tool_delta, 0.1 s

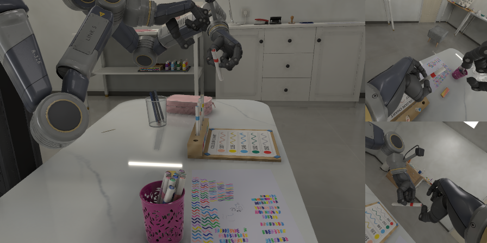R 46 58 825, 65 75 12, 71 -66 25, 19, tips 16 23 106, 17 69 108, 6 44 74, -10 41 66, -22 39 59. L 91 142 853, -47 65 -60, -85 -15 51, 1, tips 17 -34 106, 19 -56 108, 7 -45 63, -10 -42 57, -21 -42 52. Base. Camera 404, -1 33 95, 100 3 0

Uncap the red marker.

R506497500493484493498t501503500i500499500m500500500r500500500l500500499 L500499499500500500499t500496499i501505497m500501500r500500500l500500500
